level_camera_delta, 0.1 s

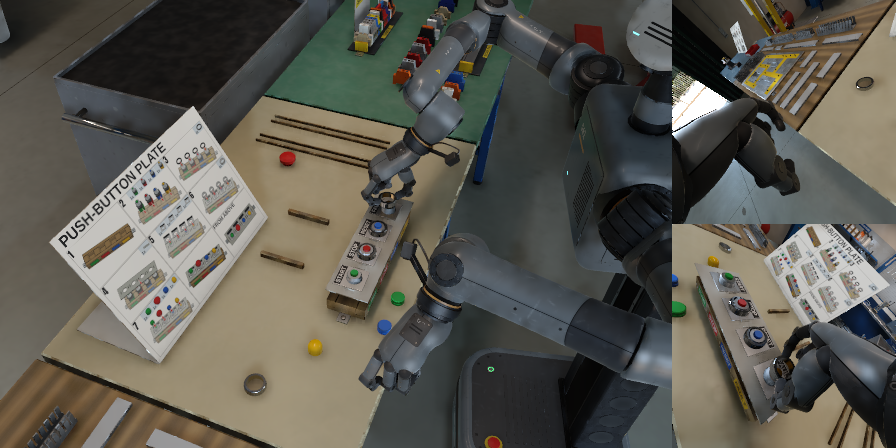R 107 906 983, -2 100 0, -98 -2 -22, 20, tips 17 21 108, 26 70 108, 6 45 64, -13 42 57. L 90 840 514, 0 100 -1, 69 1 72, 29, tips 17 -15 108, 27 -77 109, 6 -44 75, -13 -40 67. Base. Camera 991, 0 71 71, 100 0 0

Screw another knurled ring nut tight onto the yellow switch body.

R504502498499500501485t501505499i499494498m500500500r500499500 L500500500500500500499t500500500i500500500m500500500r500500500 B500500500
